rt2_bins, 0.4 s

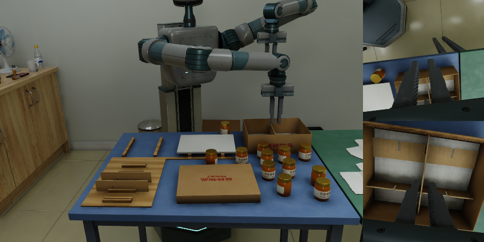R 579 147 106, 0 0 -100, 50 87 0, 18. L 384 268 300, -1 0 -100, 49 87 -1, 18. Base. Camera 1588 -747 603, -86 38 -35, 42 91 -5

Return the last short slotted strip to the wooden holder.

0 129 126 114 128 128 128 219 128 128 128 128 128 128 219 128 128 128
